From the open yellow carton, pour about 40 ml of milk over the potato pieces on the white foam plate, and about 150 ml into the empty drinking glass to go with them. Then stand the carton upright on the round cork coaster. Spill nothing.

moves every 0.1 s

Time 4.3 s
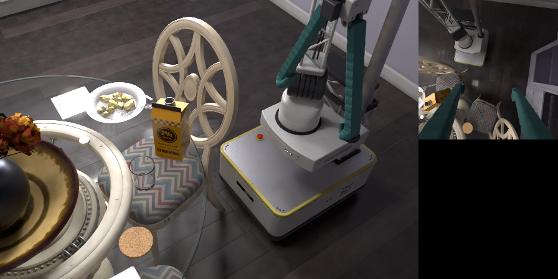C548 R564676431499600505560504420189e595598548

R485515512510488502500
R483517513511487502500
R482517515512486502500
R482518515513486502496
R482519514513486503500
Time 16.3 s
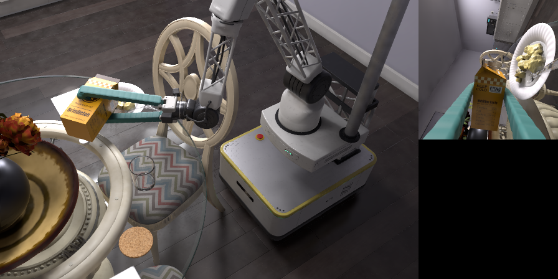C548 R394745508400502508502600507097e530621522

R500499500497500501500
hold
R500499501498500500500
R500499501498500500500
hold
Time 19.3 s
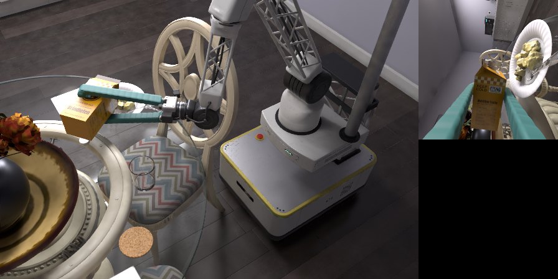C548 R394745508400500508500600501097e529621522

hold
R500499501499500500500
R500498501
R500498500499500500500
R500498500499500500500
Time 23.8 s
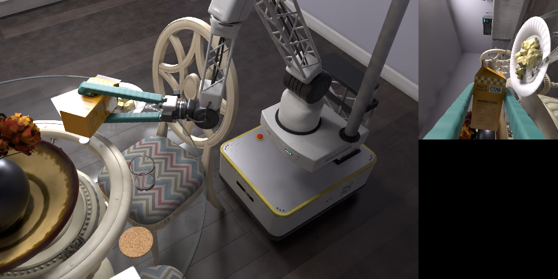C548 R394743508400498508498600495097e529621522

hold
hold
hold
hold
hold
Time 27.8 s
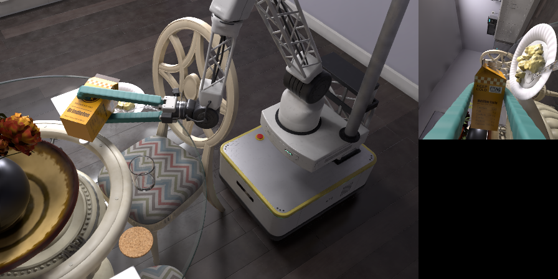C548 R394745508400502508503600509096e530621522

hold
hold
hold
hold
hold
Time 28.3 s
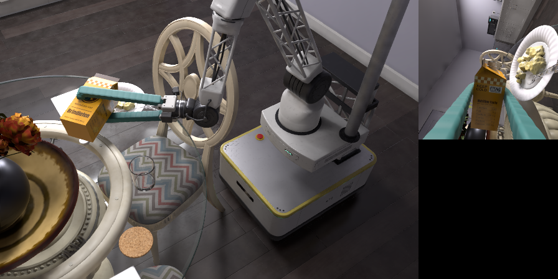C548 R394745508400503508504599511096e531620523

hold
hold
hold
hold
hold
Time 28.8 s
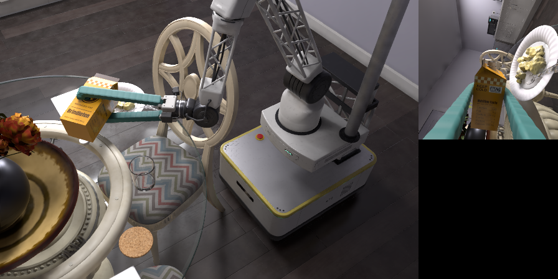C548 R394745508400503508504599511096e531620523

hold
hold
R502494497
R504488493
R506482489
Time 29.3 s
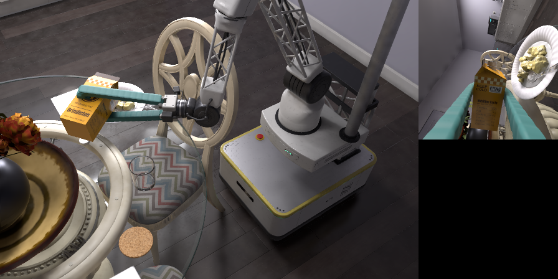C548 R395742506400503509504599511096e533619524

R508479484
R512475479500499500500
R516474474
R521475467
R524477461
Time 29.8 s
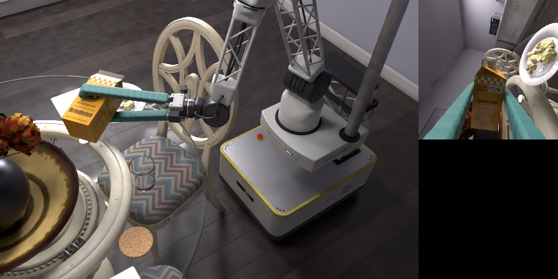C548 R403730492400503509504599512097e548613525

R526483457499498500500
R528490455
R527495453
R525498451
R522499449
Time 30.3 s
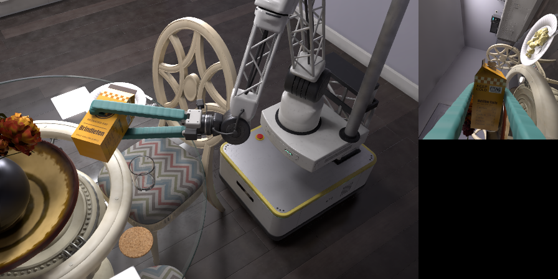C548 R417727468400504508505599511096e559612516

R520499449
R517499448
R514500447
R513499447
R512500448
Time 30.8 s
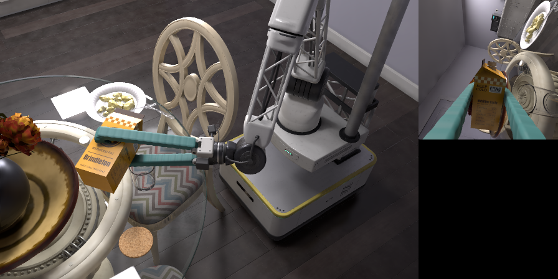C548 R425727440400504509505599511096e563618500

R512503450
R510509454499498501500
R508516463497498502500
R506522474496499502500
R504523484496499502500
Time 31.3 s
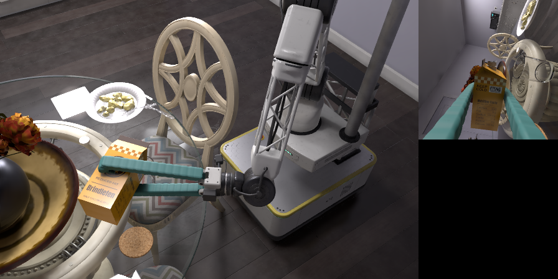C548 R430735420400502508502600508096e564628483

R503522490496499501500
R501517495
R501512497
R500506499
hold
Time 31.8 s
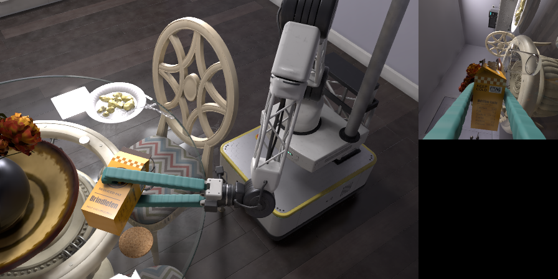C548 R431742418400501507501600505096e562633476

R500499500499500499500
hold
hold
hold
hold
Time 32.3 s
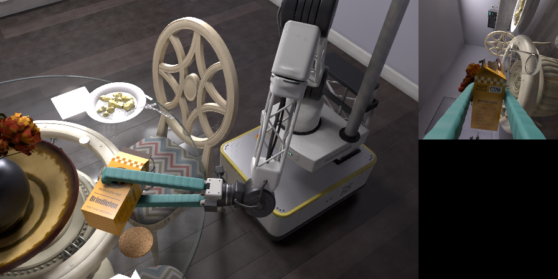C548 R431742418400501507502600505096e562633476

hold
hold
hold
hold
R500498501497501501500
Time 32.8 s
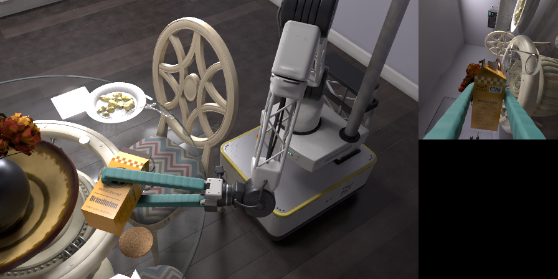C548 R431742418400501507502600504096e562633476

R500496501494501502500
R501496501493500502500
R501496501493500502500
R500496502494500502500
R500497502495500502500
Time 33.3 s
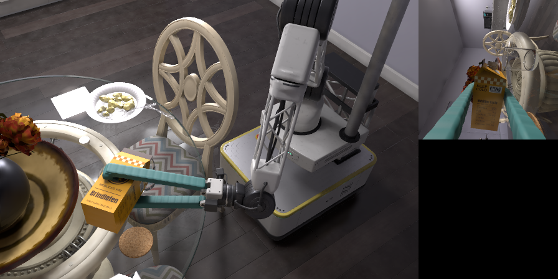C548 R431740418400498508497600493096e562634475

R500497501496500501500
R500498501497500501500
R500498501498501500500
hold
R500498500
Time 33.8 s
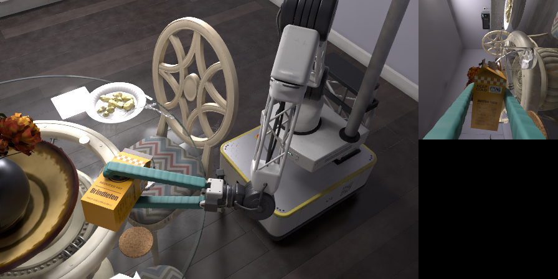C548 R431740419400497508496599489096e561635474

R500498500499499500500
hold
R500498501499500500500
hold
hold
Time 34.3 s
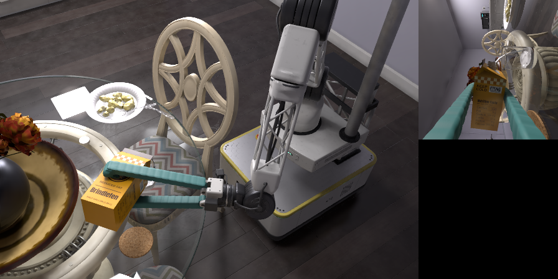C548 R431740419400497508496599488096e561634474

hold
R500498501499500500500
hold
hold
R500498500
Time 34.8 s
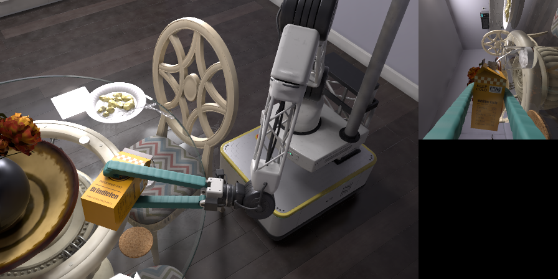C548 R431739419400497508495599487096e561634475

R500498500499500500500
hold
hold
R500498501
R500498501499500500500
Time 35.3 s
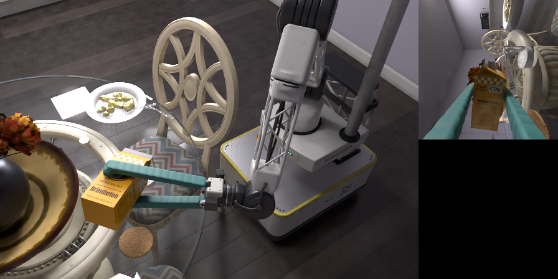C548 R431739419400496508495599486096e561634475

hold
hold
R501498500
R501498500499500500500
R500498501
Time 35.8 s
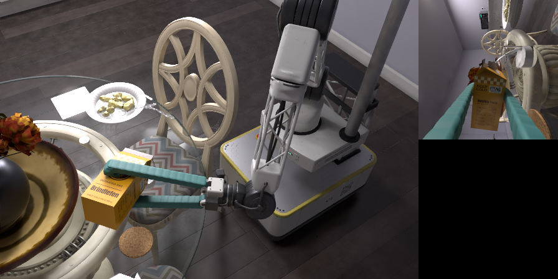C548 R431739419400496508495599484096e562634475

hold
R500498501
R500498500499500500500
hold
hold
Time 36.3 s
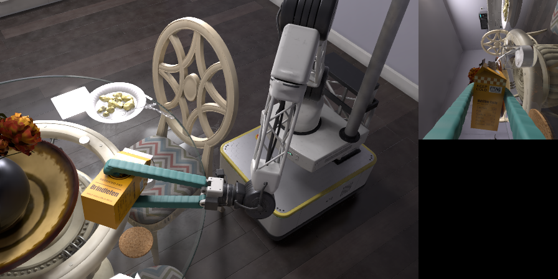C548 R431738419400496508494598483096e561634475

R500498501
R500498501499500500500
hold
hold
hold
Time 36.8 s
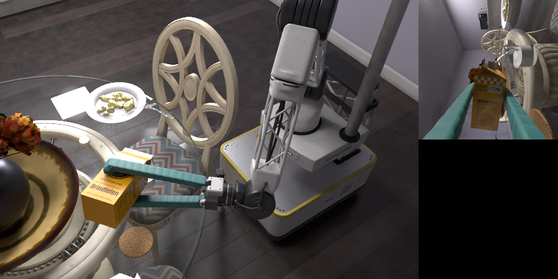C548 R431738419400495508494598483096e561634475

hold
R500500500501500499500
R500502499503500499500
R500505499506500498500
R499506498507500497500
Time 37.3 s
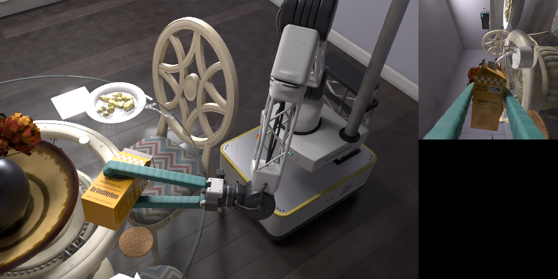C548 R431740419400497508496599488096e561634474

R499505499508500497500
R500503499507500497500
R500501499504499498500
hold
R500499500500500499500
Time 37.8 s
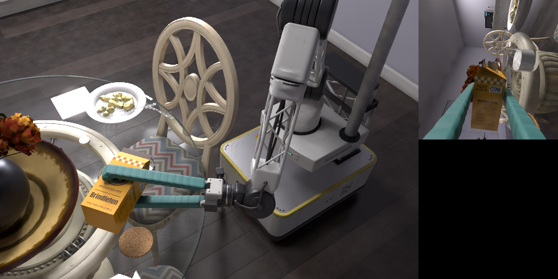C548 R431741418400499507499600497096e562634475

R500499501
hold
hold
hold
R500499500
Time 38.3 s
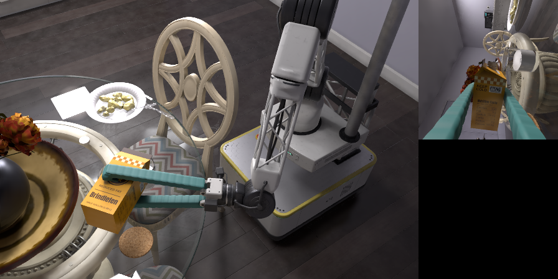C548 R431741418400499508499600496096e562634475

hold
hold
hold
hold
hold
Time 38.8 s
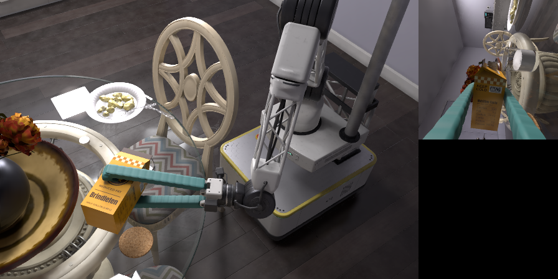C548 R431741418400499508499600497096e562634475

hold
hold
R501496498502500499500
R502494495505500498500
R504492492508500497500
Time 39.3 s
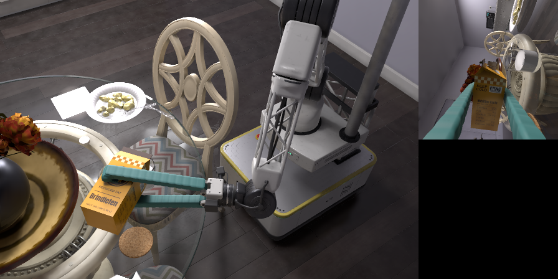C548 R431740417400501508501600502096e562633476

R505493490511500496500
R506494488514499495500
R506495486516499494500
R506496486516499494500
R506496486516499494500
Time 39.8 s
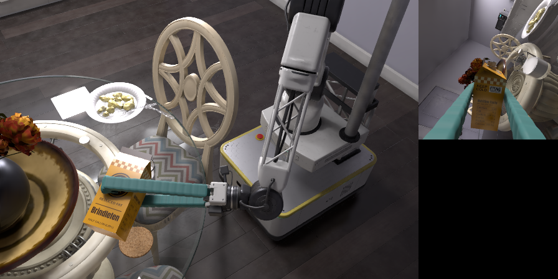C548 R434738411401508509510596527096e566630478

R506497486517498494500
R506498487517498494500
R506498488516499495500
R506499488516499495500
R505500489517499494500
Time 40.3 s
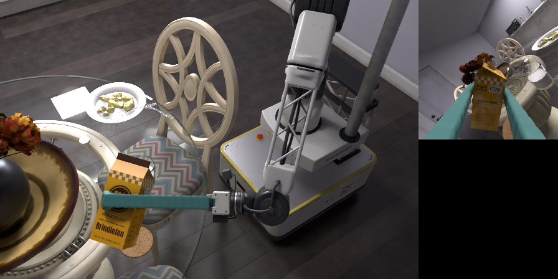C548 R438737403402516513521578559096e569630478

R504500490517499494500
R504501491516499494500
R504501491516500495500
R504502492517500495500
R504502492517499495500
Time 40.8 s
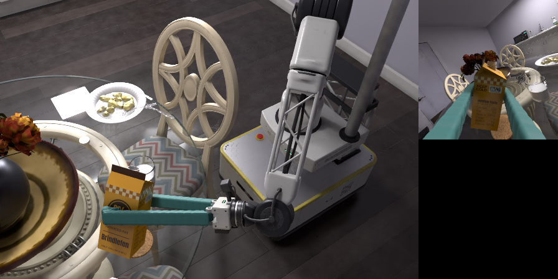C548 R440738398404522520529552580096e570633474

R503501493517499495500
R503501495517499494500
R502504496516500494500
R502504496515499495500
R501505497514499496500
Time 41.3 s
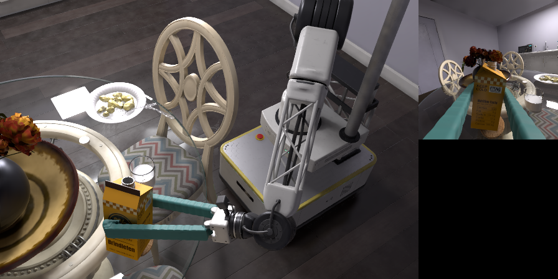C548 R441740396407525526532522592096e569637468

R501505498512499496500
R500506499510500496500
R500505500509500497500
R500502500508500498500
R500502500506500498500
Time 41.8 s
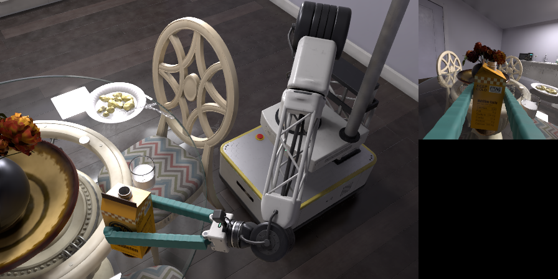C548 R441743395408526531533503594096e568641464

R500505500
R500507500501500499500
R501508500
R501508501
R500504501
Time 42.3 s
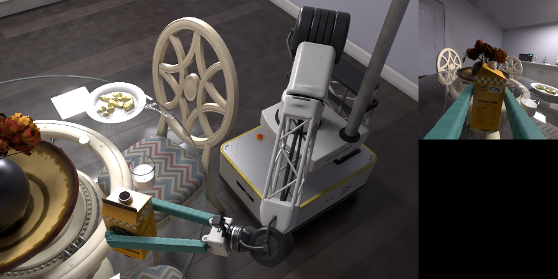C548 R441747395409526532533501594096e567643461

hold
R500500500
R500500500
hold
R500500500500500500500
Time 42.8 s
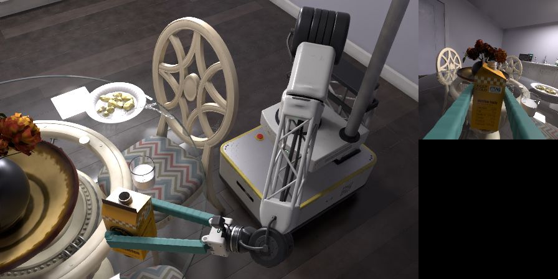C548 R441747395409526532533500594096e567644461

hold
R500501501500500500533
hold
hold
hold
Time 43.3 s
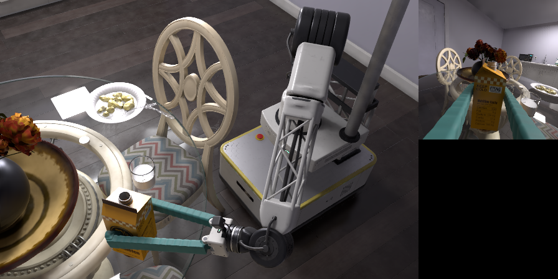C548 R441747395409526532533500594098e567644461

hold
hold
R500499500
hold
hold
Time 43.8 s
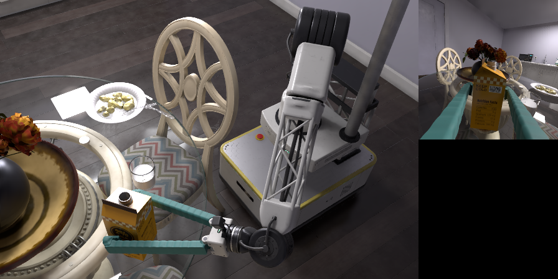C548 R441747395409526532533500594130e567644461

hold
R502499499500500500503
R508497497
R517495494500500500508
R525492492
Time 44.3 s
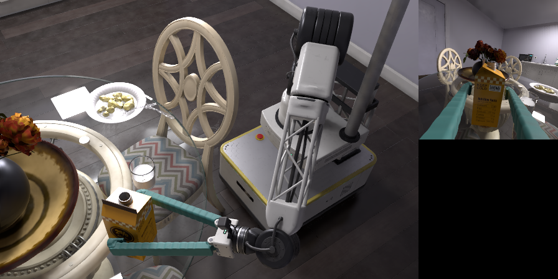C548 R446746394409526532533500594138e569643461

R532490489500501500509
R538486487
R540482486500500500510
R539476486500500500500
R535475488500501500508
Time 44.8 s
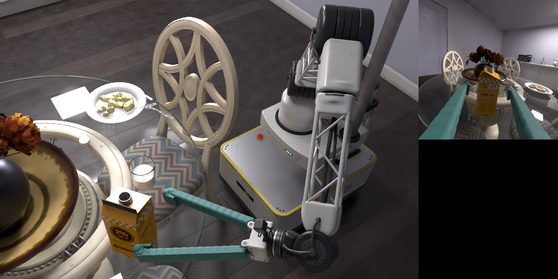C548 R466736387409526532533500594154e580641461

R529475490
R523477493501500500503
R516482495
R510489496
R504496498
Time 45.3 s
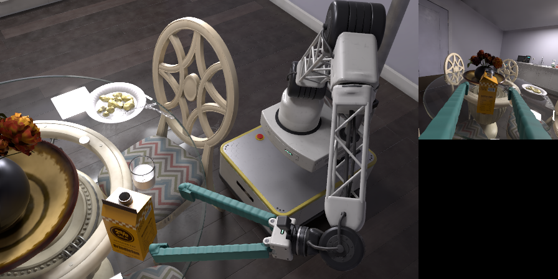C548 R475727383409526532533500594160e587639462

hold
hold
hold
hold
hold
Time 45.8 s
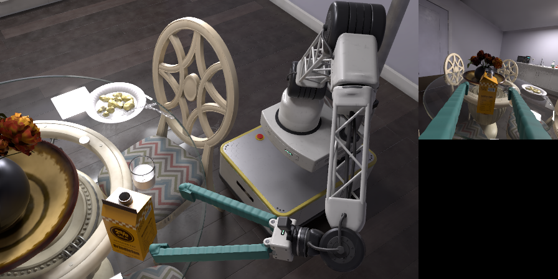C548 R475727383409526532533500594160e587639462

hold
hold
hold
hold
hold
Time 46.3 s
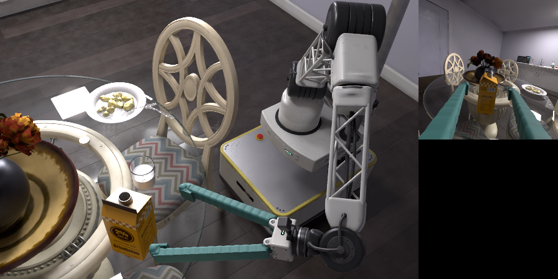C548 R475727383409526532533500594160e587639462

hold
hold
hold
hold
hold
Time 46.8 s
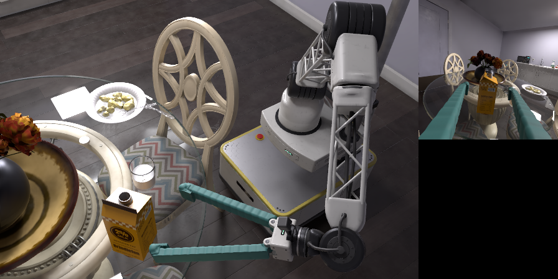C548 R475727383409526532533500594160e587639462

hold
hold
hold
hold
hold
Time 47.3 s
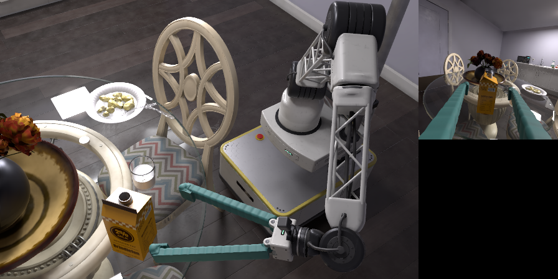C548 R475727383409526532533500594160e587639462

hold
hold
hold
hold
hold
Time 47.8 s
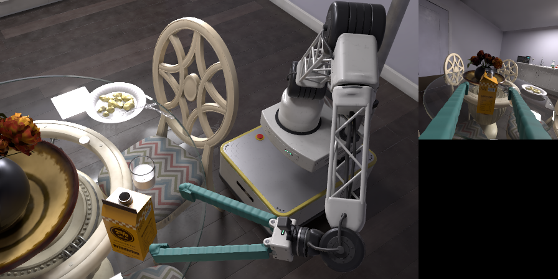C548 R475727383409526532533500594160e587639462

hold
hold
hold
hold
hold
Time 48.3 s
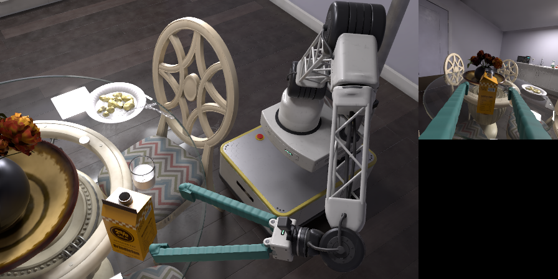C548 R475727383409526532533500594160e587639462

hold
hold
hold
hold
hold
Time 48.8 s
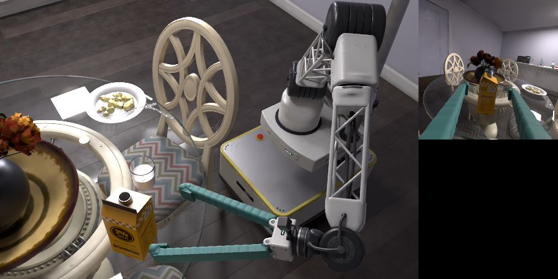C548 R475727383409526532533500594160e587639462

hold
hold
hold
hold
hold
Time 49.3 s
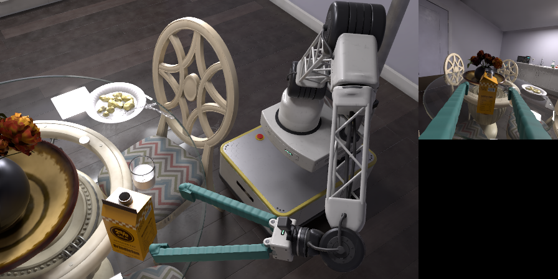C548 R475727383409526532533500594160e587639462

done
